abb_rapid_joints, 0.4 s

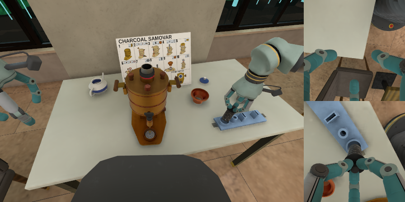R joints 101 61 -104 105 -118 102 65, 465 -356 131, 0 0 -100, -60 80 0, 8, tips 0 -11 146, 11 6 146, -11 6 146. L joints 137 66 -106 129 -102 125 -112, 314 310 310, 0 0 -100, -66 -75 0, 66, tips 0 41 147, 36 -21 147, -35 -21 147. Torso joints 257. Base. Camera 104 -2 571, 67 -1 -74, -2 -100 0
T_ROB_R: MoveAbsJ [101.1,61.2,-104.0,105.3,-118.0,102.0,64.8], vmax, fine, tool0;
T_ROB_R: g_MoveTo 8.1;
T_ROB_R: Set_thumb [0.0,-10.8,146.0];
T_ROB_R: Set_index [11.0,6.2,145.9];
T_ROB_R: Set_middle [-11.2,6.1,145.8];
T_ROB_L: MoveAbsJ [137.3,66.0,-105.9,128.9,-101.8,124.6,-111.9], vmax, fine, tool0;
T_ROB_L: g_MoveTo 66.0;
T_ROB_L: Set_thumb [0.0,40.7,146.9];
T_ROB_L: Set_index [35.6,-20.8,146.6];
T_ROB_L: Set_middle [-35.5,-20.6,146.6];
Set_torso [256.9];
Set_base [0.0,0.0,0.0];

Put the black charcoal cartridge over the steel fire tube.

T_ROB_R: MoveAbsJ [102.2,60.6,-103.7,105.3,-117.7,103.4,64.7], vmax, fine, tool0;
T_ROB_R: g_MoveTo 0.0;
T_ROB_R: Set_thumb [0.0,1.2,139.0];
T_ROB_R: Set_index [-4.3,-2.3,136.1];
T_ROB_R: Set_middle [4.3,-2.3,135.9];
T_ROB_L: g_MoveTo 65.6;
T_ROB_L: Set_index [35.7,-20.7,146.7];
T_ROB_L: Set_middle [-35.3,-20.6,146.7];
